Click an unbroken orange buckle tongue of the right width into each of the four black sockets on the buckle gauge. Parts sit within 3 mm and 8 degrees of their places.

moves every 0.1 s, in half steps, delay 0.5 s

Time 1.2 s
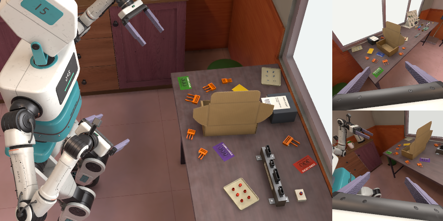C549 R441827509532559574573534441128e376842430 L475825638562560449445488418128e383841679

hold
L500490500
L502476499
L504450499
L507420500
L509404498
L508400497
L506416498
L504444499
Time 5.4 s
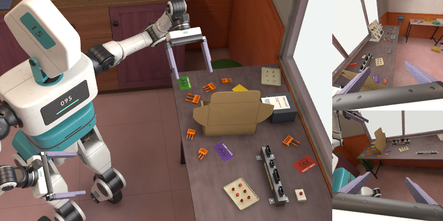C549 R418827457568559544528534410128e318841429 L519795545524560424409488461128e476817633

B560500501
B555500500
B548500500
B540500501
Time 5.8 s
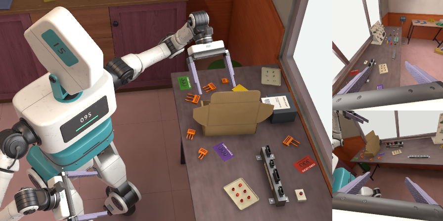C549 R441827435568559544528534410128e343841405 L542795523524560424409487461128e501817609

B530500501
B520500500
B510500500
B503500503
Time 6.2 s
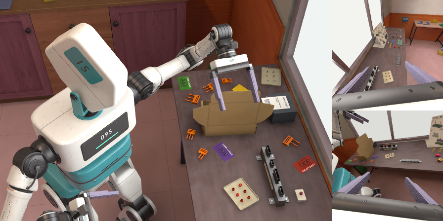C549 R459827418567559544529534411128e361841387 L560795506524560424409487461128e519817592

B499500511
B499500523
B500500534
R501500502 L501500502 B501500544
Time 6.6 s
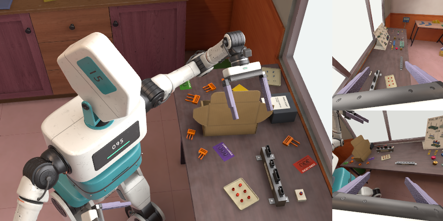C549 R466827411567559544529534411128e369841380 L567795499524560424409487461128e526817585

L500500503 B501500553
B500500561
B500500567
B500500572
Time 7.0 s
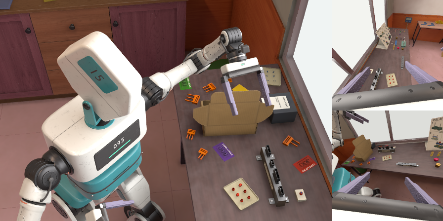C549 R470827413565559548533534412128e373842379 L566795506528560425411488456128e522817589

B500500575
R501500502 B500500577
L498500501 B500500577
B500500574
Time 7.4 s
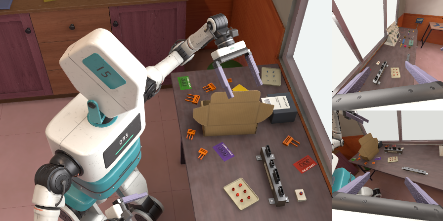C549 R483827423556559558548534419128e392841372 L562795531541560431420487442128e506817603

L500500500 B500500570
B500500565
B500500559
B500500551
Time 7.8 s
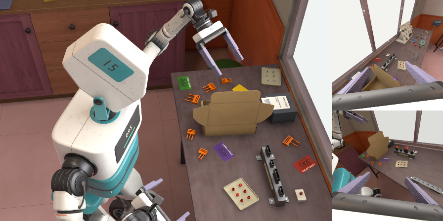C549 R499827439541559569565534432128e421841368 L550795562556560442435487425128e479817619

R500500497 L502500499 B500500542
B500500531
B500500520
L502500499 B500500509
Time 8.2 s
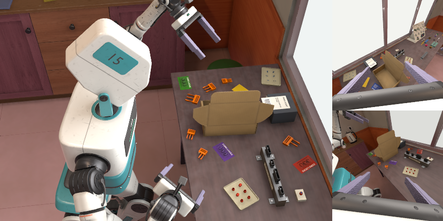C549 R510827457524559577579534449128e454841372 L531795589568560457455487412128e445817629

R499500498 L503500498
hold
hold
hold
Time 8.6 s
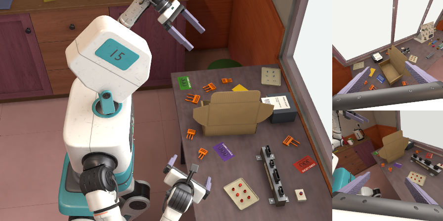C549 R513827466516559579584534457128e465841375 L521795599571560463463487408128e432817631

L498514501500500500460
L496534505501500502460
L493564510503500500460
L487590512504500502500
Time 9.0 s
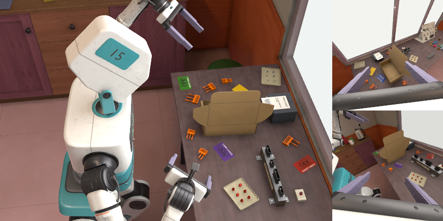C549 R513827466516559579584534458128e466841375 L521795600572560464464487408128e430817631

L485612516504500502460
L485628516505500504479e454588449
L485634516505498504500e447580443
L486632518506498505500
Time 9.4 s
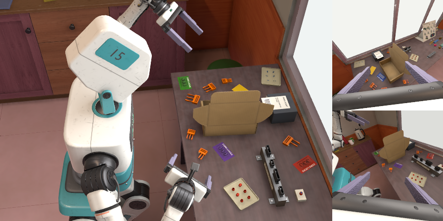C549 R513827466516559579584534458128e466841375 L520800600571560465464488407121e430820630

L488634517508500504500
L489634516508500504500
L492634513509498506500
L496632511509498506500
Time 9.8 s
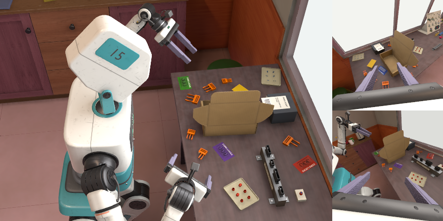C549 R513827466516559579584534458128e466841375 L517826604571563467465491407068e422839621

L499620508509498506500
L504602505509498506500
L507572502
L507542500
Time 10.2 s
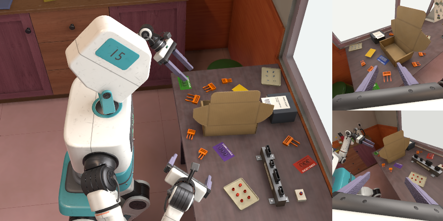C549 R513827466516559579584534458128e467842375 L514856608569566471465495406068e411853607

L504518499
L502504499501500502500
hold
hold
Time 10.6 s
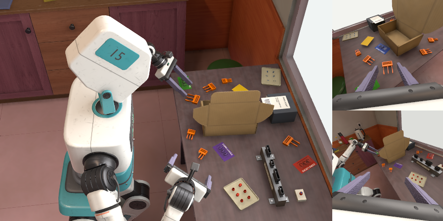C549 R513827466516559579584534458128e467842375 L515881609567570476466500406068e405859597

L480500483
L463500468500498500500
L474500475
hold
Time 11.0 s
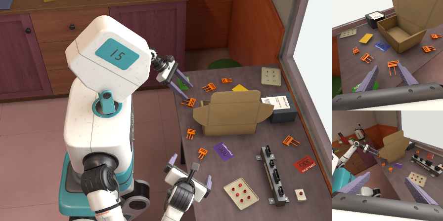C549 R513827466516559579584534458128e467842375 L516885609567571476466500406068e405860596

hold
hold
L504510499
L508522497
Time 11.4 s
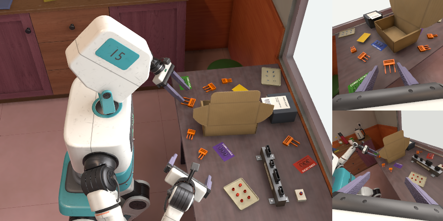C549 R513827466516559579584534458128e467842375 L511885604567571477467500405068e401860592

L509528496
L508528497
L506522498
L504512499
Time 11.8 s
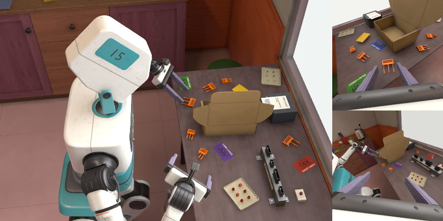C549 R513827466516559579584534458128e467842375 L511885604567571477467500405068e400860591

L502506499
L500502500
hold
L500500500500500500471
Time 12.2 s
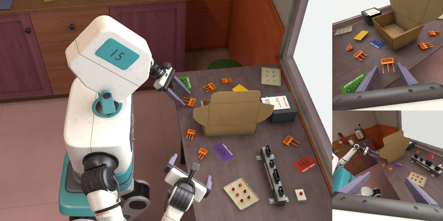C549 R513827466516559579584534458128e467842375 L513891603567571477467500405068e401861590

hold
hold
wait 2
L500498500500500500494
hold
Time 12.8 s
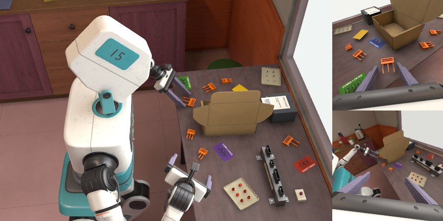C549 R513827466516559579584534458128e467842375 L513892603567571477467500405068e401861589

L500500500
hold
hold
R500500513496496495460 L500486500
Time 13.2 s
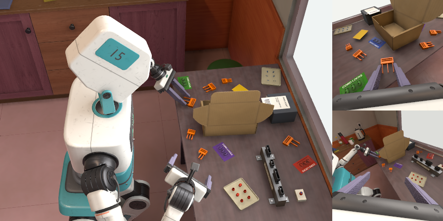C549 R513827466516559579584534458128e467842375 L513892603567571477467500405043e401861589

R502500529492492489460 L500466500e505498506
R504500555486486481460 L501438494502508499500
R506500578480480473500 L502410489500520497500
R506498598475474466500e619472578 L502392476500534497500
R506498611470468463460e627462605 L502384463501546494500
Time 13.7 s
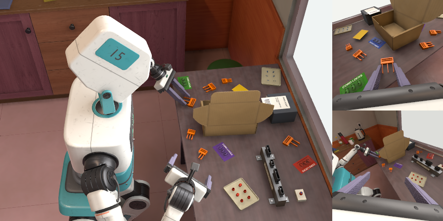C549 R513827466516559579584534458128e467842375 L513892603567571477467500405042e401861589

R507500615468464464478e618448619 L504382449501550492500
R507500612469464466500e596442623 L505384436500548490500
R507500602472466469500 L505392424499546488500
R506498588476470475500 L505400411498544487500
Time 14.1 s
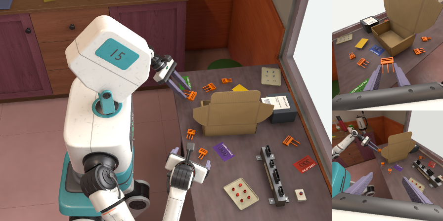C549 R514827483517568571595510469088e487836386 L513872600564570468454501411042e405857600

R504498562484478482500 L507410400495544486500
R502500539492486489500 L508420391494544485500
R500500517496494495500 L508436381494542482500
L509452376493542480500
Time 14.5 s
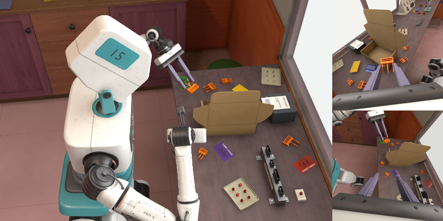C549 R515827508518579558598480497066e509824413 L514847587553567448426507434042e418847615

L508476378490540480500
L509496386487538480500
L507520397488530481500
L508544411492518486500
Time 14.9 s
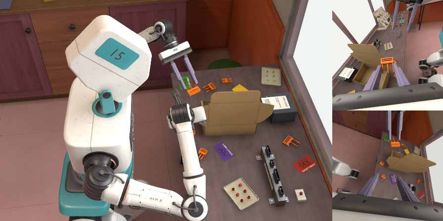C549 R516827517519583553595472510066e513817423 L515830563539561431409514461042e432835624

L506548435494508492500
L504540465498504497500
L501526484
hold
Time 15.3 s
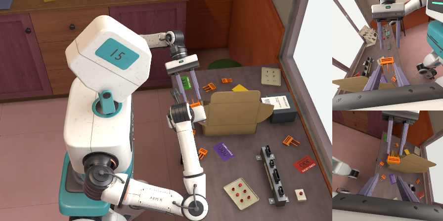C549 R516827517519583553595471510066e513817423 L517828541526553419404524485042e440828627

hold
hold
R502506509500502500500
R502514516502504499500
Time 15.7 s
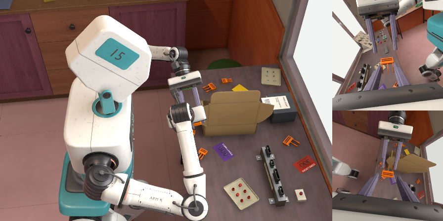C549 R516827517519583553595471510066e513818423 L517837529523549416405529491042e445834624

R504522522
R506528521502502499500
R507528520
R505524516
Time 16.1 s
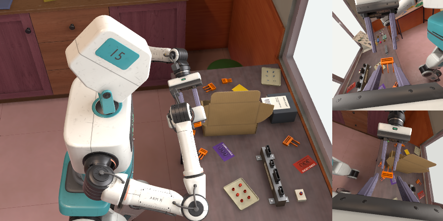C549 R516827517519583553595471510066e513818423 L517837529523549416405529491042e445835624

R503516510
R502510506
R502504503
hold
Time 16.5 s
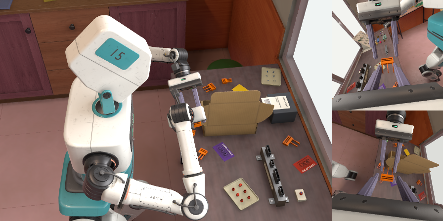C549 R517832522521582553595471507066e513820425 L518837529523549416405529490042e445835624

hold
R500500500500500500472
hold
hold
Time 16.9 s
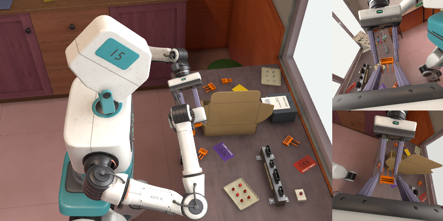C549 R518836524521582553595471507066e512822426 L518837529523549416405529490042e445835624

hold
hold
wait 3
L500500500500500500518
hold
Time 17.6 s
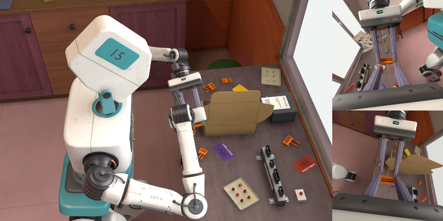C549 R518836524521582553595471507048e512822426 L518837529523549416405529490042e445835624

hold
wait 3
R500498493 L498496507
R501492482 L495490516
R508488464498496494500 L490476533
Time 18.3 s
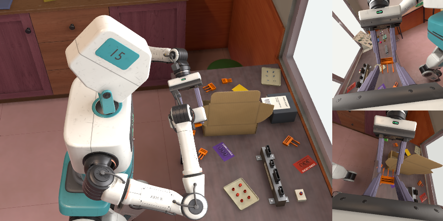C549 R518836524521582554595471507048e512822426 L518837529523549416405529490060e445835624

R522486446491488484500 L487458552
R543488440482478473500 L485442559
R562496446475470464500 L485430554
R577504452473466460500e495480464 L489436538
R590510457471468462500e495486474 L492454523
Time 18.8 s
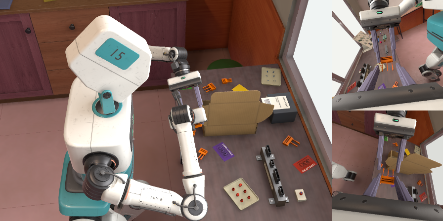C549 R518835522521582554595471507048e512822425 L517836530523549416405529490060e444834624

R600514460470468463500 L497474512
R605518463469470466500
R608522467470470467500
R610524470469470468500
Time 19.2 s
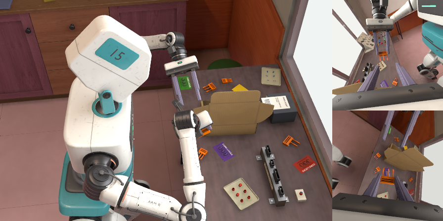C549 R527833510529583548585455526048e511817415 L514824542524549416405529490060e440829627

R611526471467472470500
R608528474467472472500
R603534477464472472500
R600536480461470472500
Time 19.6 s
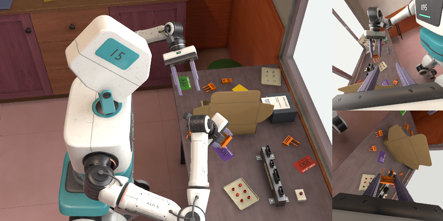C549 R548836501542583538561444556048e511814410 L513817546523549416405529490060e440826628

R591538484458468471500
R579542485454468472500
R560544490454470475500
R544544495459474479500
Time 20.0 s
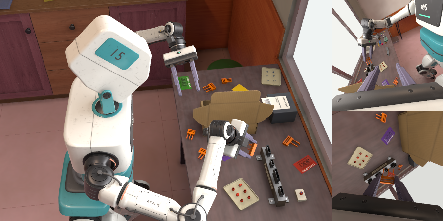C549 R573842495552581528533450580048e511811410 L513817546523549416405529490060e440826628

R526542498469482486500
R510536500484490492500
R503524500493496498500
hold
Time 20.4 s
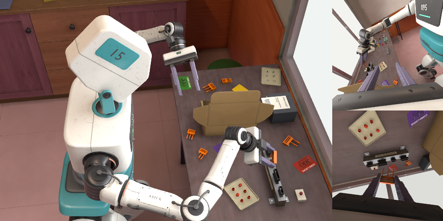C549 R593851490563576516504476597048e513809415 L513817545523549416405529490060e440826628

hold
hold
R496504501
R494508502
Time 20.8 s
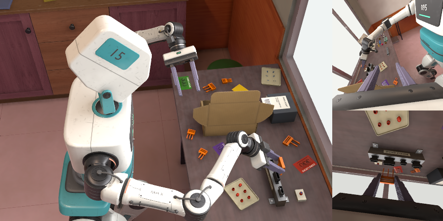C549 R600860489570571508488500599048e514811420 L513817545523549416405529490060e440826628

R493510500
R494510499
R497514500
R500518500
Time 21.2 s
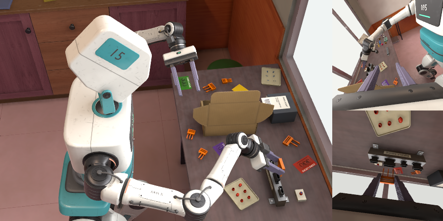C549 R600861489570571508488500599048e514811420 L513817545523549416405529490060e440826628

R500514500
hold
hold
hold
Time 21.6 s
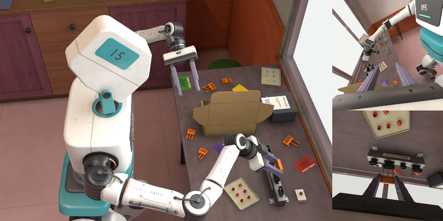C549 R598863490570571508488500599048e513812419 L513817545523549416405529490060e440826628

R500512500
R500524500
R500530500
R500528500
R500524500
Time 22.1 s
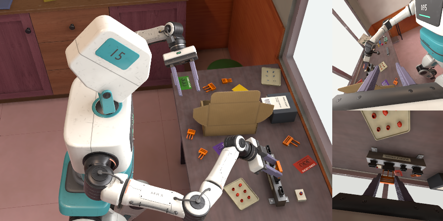C549 R598865490570571508488500599048e513814419 L513817545523549416405529490060e440826628

R497522500
R496524498500500503500
R496534495499500508500e498518507
R495544494497500510500e498518507
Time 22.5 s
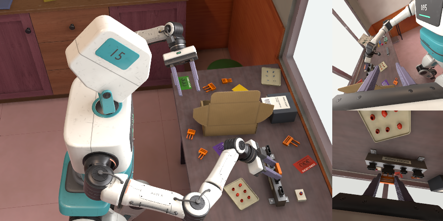C549 R598870490570571508488500599048e513816420 L513817545523549416405529490060e440826628

R494552492496500511500e499516508
R494554492
hold
hold
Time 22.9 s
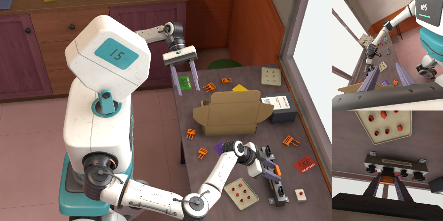C549 R598872489571570509488500599048e513817420 L513817545523549416405529490060e440826628

R495534496498500507500
R497514500498500504500
R498504501498500501500
R498496501500500500500
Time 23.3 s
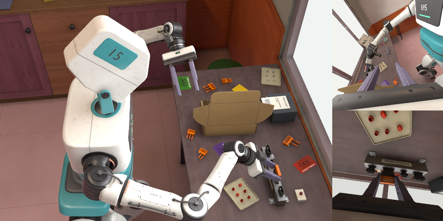C549 R598872489570571509488500599048e512818420 L512817545523549416405529490060e440826628

R500494503
hold
hold
R500500500
hold
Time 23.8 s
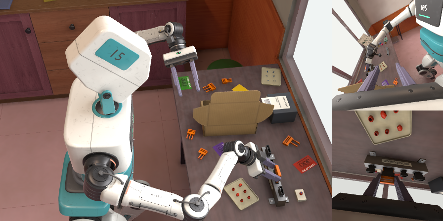C549 R598872489570571508488500599048e513818420 L513817545523549416405529490060e440826628

hold
hold
R500500500500500500511 L500500500500500500484
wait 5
R497496500 L502502503500498500500
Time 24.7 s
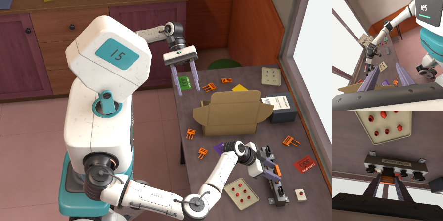C549 R598872489570571508488500599048e513818420 L513817545523549416405529490060e440826628

R490482500 L508510514501496502500
R482470499502492499500 L518520534502492506500
R472462499506474498500 L532534559504484509500
R462458503508458497483 L545546579507478512500
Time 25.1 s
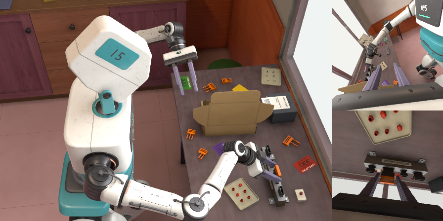C549 R598872489570571509488500599059e513818420 L513817545523549416405529490044e440826628

R452452509511446494500 L553556597509474516500
R439450516514442492500 L559564608510468517500
R424448522514442489500 L562566609510464517500
R410448530515446486500 L562566609508462517500
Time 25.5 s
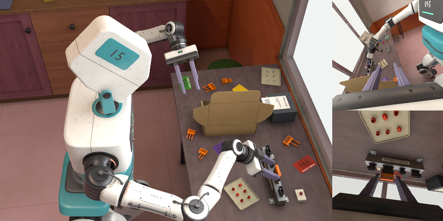C549 R594866490570570516479498598059e511815413 L517822553527551419405525484044e439828628

R400450537514452485500 L562568609508460517500
R394454542514456485500 L561568607506458515500
R391456545515462486500 L562568606508454514500
R389460546513466488500 L561568604507450512500
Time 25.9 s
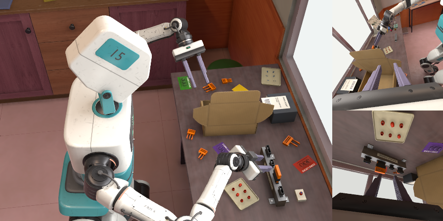C549 R583857492562564546446493584042e506812398 L528833573536559428407516467044e437828628

R387464550512470489500 L561568601506446511500
R392466549512474489500 L559570598503444510500
R403470543510478490500 L558568594502440509500
R421476535508484491500 L557566585501434504500
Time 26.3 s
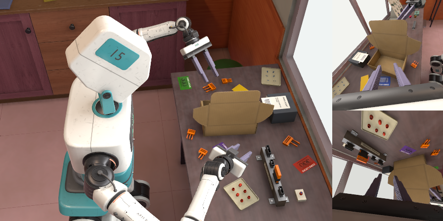C549 R561845500548551571419494559042e497810385 L541848596548567443420507441044e437825629

R447484523506490495500 L552564576500432500500
R470492513503494498500 L547562565499432496500
R488498507 L539554548498438494500
R497500502500498500500 L531544532498452491500
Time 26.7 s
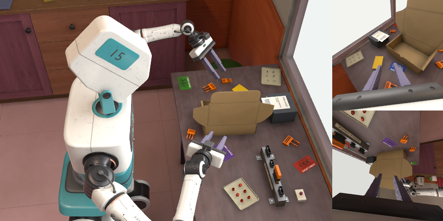C549 R537837510536540584408498540042e493812381 L553864619560573466449502414044e439823629

L522534519500472493500
L514524509500488497500
hold
L502502499500498500500
